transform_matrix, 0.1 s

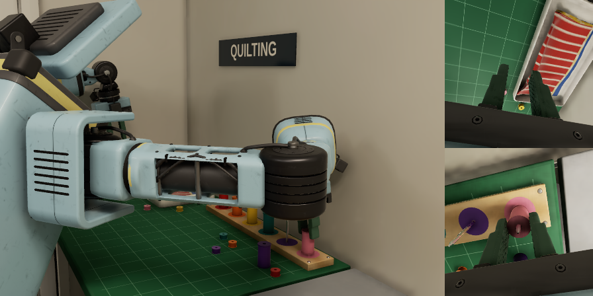R 433 -531 70, 11 -8 -99, -60 -80 0, 27. L 672 149 196, 15 -9 -98, 83 -54 17, 28. Base. Camera -527 -767 418, 90 41 -17, 42 -91 0
right matrix: 0.793 -0.600 0.108 0.433 -0.595 -0.800 -0.077 -0.531 0.133 -0.003 -0.991 0.070; gripper: 0.027
left matrix: 0.542 0.827 0.148 0.672 0.840 -0.535 -0.090 0.149 0.005 0.173 -0.985 0.196; gripper: 0.028
base: 0.000 0.000 0.000

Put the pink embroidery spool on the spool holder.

right matrix: 0.793 -0.599 0.108 0.432 -0.594 -0.800 -0.077 -0.530 0.133 -0.003 -0.991 0.059; gripper: 0.024
left matrix: 0.543 0.827 0.148 0.672 0.840 -0.535 -0.090 0.149 0.005 0.173 -0.985 0.196
